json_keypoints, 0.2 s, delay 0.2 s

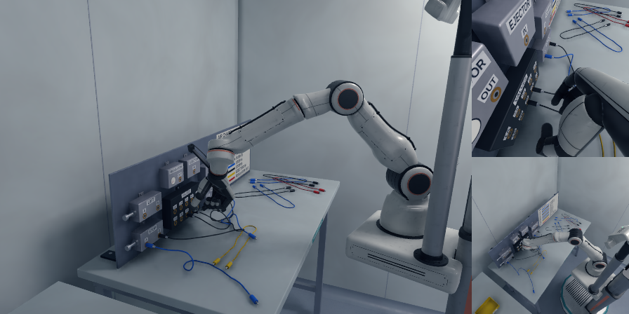R 662 380 937, 37 36 -86, 20 -93 -30, 26, tips 24 33 155, 24 100 157, 9 62 105, -14 57 94, -30 55 85. Base. Camera -225 1230 1471, 62 -74 -26, -77 -64 1
{"arm": {"points": [618.0, 337.3, 1040.0, 657.7, 401.9, 944.2, 666.9, 359.0, 930.1], "thumb": [23.7, 33.4, 154.6], "index": [23.6, 100.1, 156.5], "middle": [9.1, 61.6, 105.5], "ring": [-14.0, 56.7, 93.7], "little": [-30.1, 55.2, 84.6]}, "base": [0.0, 0.0, 0.000]}

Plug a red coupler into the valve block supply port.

{"arm": {"points": [609.8, 296.6, 1039.9, 658.1, 346.1, 939.1, 656.7, 301.5, 927.1], "index": [23.5, 100.1, 156.5], "middle": [9.1, 61.4, 104.8], "ring": [-14.1, 57.2, 93.3], "little": [-29.7, 55.1, 84.7]}, "base": [-0.1, 0.2, 0.000]}
